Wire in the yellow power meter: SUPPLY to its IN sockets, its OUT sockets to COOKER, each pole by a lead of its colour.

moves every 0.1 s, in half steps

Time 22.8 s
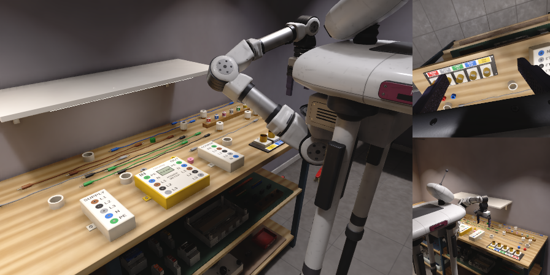C526 R586579519500600500425500433110e511553478

hold
R500496500
R500484500e500484500
R500466500e500466500
R500452500e500454500
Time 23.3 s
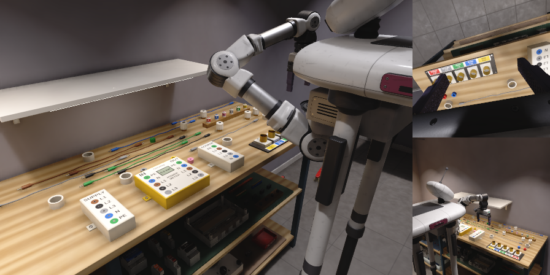C526 R586575519500600500425500433110e511549478

R500446500e502452500
R500450500e502454500
R500456500e500456500
R500458500e500456500
R500458500e500456500
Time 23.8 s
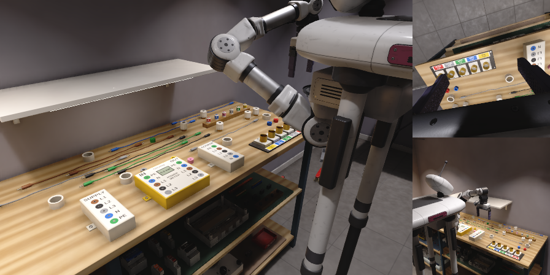C526 R586561519500600500425500433110e511537478

R500458500e500458500
R500462500e498460500
R500474500e496466500
hold
R500498500
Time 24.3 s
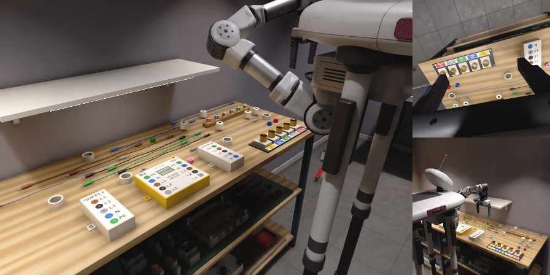C526 R586554518500600500425500433110e511528478

hold
hold
hold
hold
B503505501
B508514503
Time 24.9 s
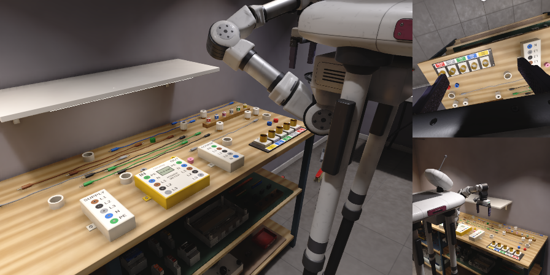C526 R585554518500600500425500433110e510528478

B514523505
B519530506
B522535507
B523537508
B522537508
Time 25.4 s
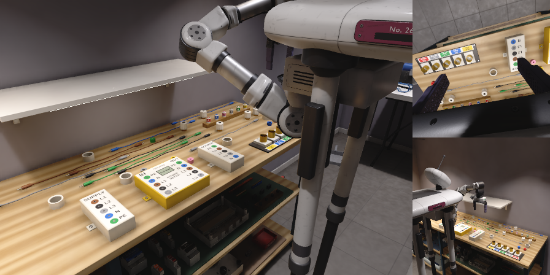C526 R561554514500600500427500431110e490528472

B521535508
B519530507
B515523505
B509515503
hold
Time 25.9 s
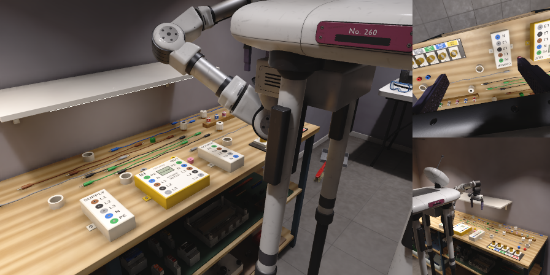C526 R544554510500600500429500430110e472528466

hold
hold
hold
hold
hold
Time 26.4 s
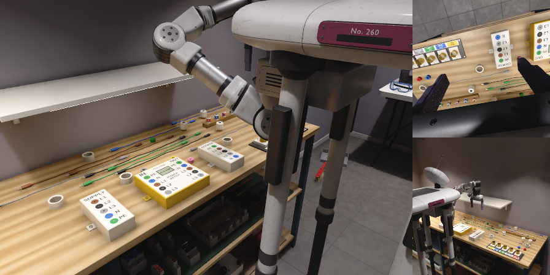C526 R545554510500600500429500430110e472528466

hold
R496506506502494498500
R491516512506484496500
R481538521510472494500
R475562529514462489500
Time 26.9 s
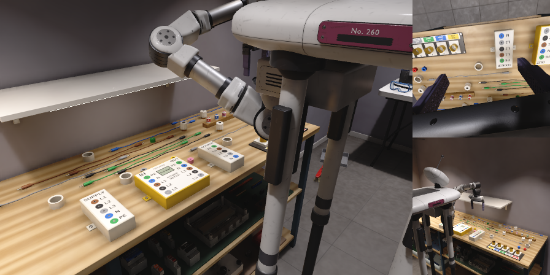C526 R542560513503600505440506420110e470530463

R468586538517452485500
R462600542519446481500
R458606544519444477500
R456606546519446473500
R452606544519450471500
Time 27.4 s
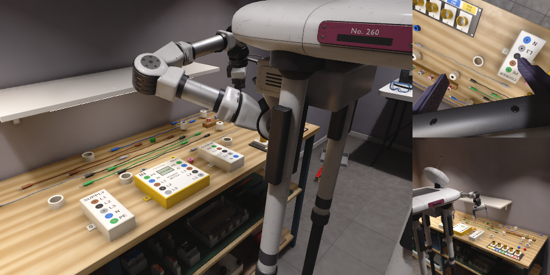C526 R532587525516595526487528405110e460546449

R450604542519456469500e473590429
R444602543519460467500
R438600541516464465500
R432596539516470463500
R424590540514474463500
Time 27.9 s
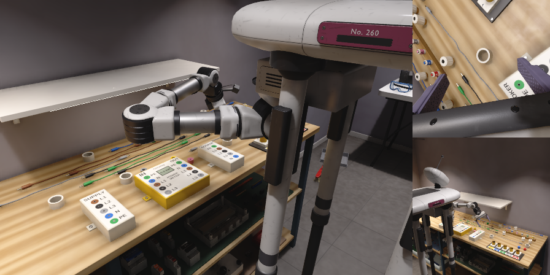C526 R517611535531584545526538411110e455574430

R416584540510478461500
R410576542506480460460
R404566544502482460460
R396556549498482460460
R392544551492482462500
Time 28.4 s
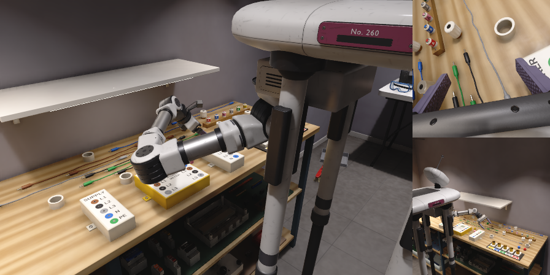C526 R489631548551565556556524421097e460601424

R390532553488482464460
R400524551487484471460
R414522544489486474472
R437528533491488482500
R459532522494492490500
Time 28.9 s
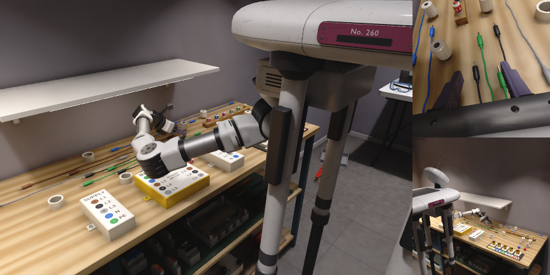C526 R467638559559557557569502427053e460607438

R480522511496496496500
hold
hold
hold
hold
hold
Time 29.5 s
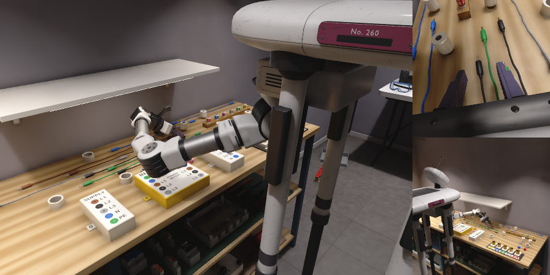C526 R466640560559557557570500428048e461607440

R504506508500500500472
R509512518500498500500
R515520527
R515526531500496500500
R513528525
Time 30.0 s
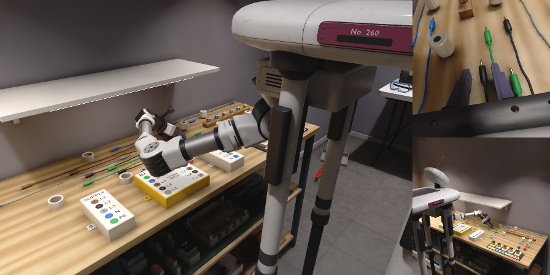C526 R469644566558557558571500430025e461609444

R507524516
R500516510
R498508506
R496502502
R498500500
